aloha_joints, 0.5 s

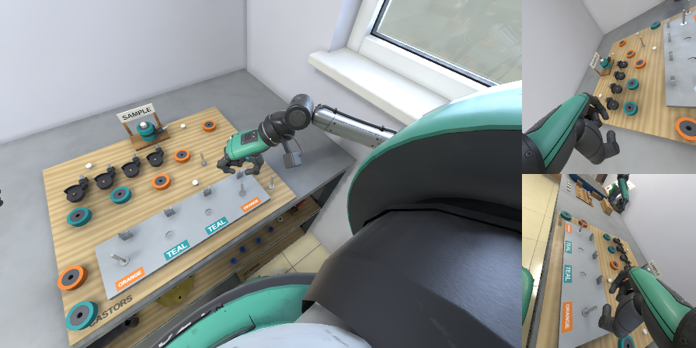R joints -7 60 -3 130 73 -58 -23, 367 -193 122, 5 7 -100, 56 83 8, 11, tips 17 29 107, 18 66 108, 6 44 73, -10 40 62, -21 39 57. L joints 51 65 -48 94 93 -61 -33, 518 288 155, -1 -1 -100, -64 77 0, 12, tips 17 -28 107, 17 -66 108, 7 -44 74, -10 -40 66, -22 -39 59. Torso joints 289. Base. Camera 95 -44 554, 45 -37 -81, -58 -82 5
[0.888, 1.129, -0.833, 1.637, 1.615, -1.063, -0.571, 0.12, 0.017, -0.028, 0.107, 0.017, -0.066, 0.108, 0.007, -0.044, 0.074, -0.010, -0.040, 0.066, -0.022, -0.039, 0.059, -0.121, 1.052, -0.054, 2.277, 1.279, -1.018, -0.408, 0.12, 0.017, 0.029, 0.107, 0.018, 0.066, 0.108, 0.006, 0.044, 0.073, -0.010, 0.040, 0.062, -0.021, 0.039, 0.057, 0.289, 0.000, 0.000, 0.000]

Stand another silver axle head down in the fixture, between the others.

[0.886, 1.128, -0.834, 1.635, 1.615, -1.062, -0.573, 0.12, 0.017, -0.028, 0.107, 0.018, -0.066, 0.108, 0.007, -0.043, 0.073, -0.010, -0.040, 0.066, -0.021, -0.039, 0.059, -0.122, 1.022, -0.039, 2.276, 1.271, -1.048, -0.417, 0.12, 0.017, 0.029, 0.107, 0.018, 0.066, 0.108, 0.006, 0.044, 0.074, -0.010, 0.040, 0.065, -0.021, 0.038, 0.059, 0.290, 0.000, 0.000, 0.000]
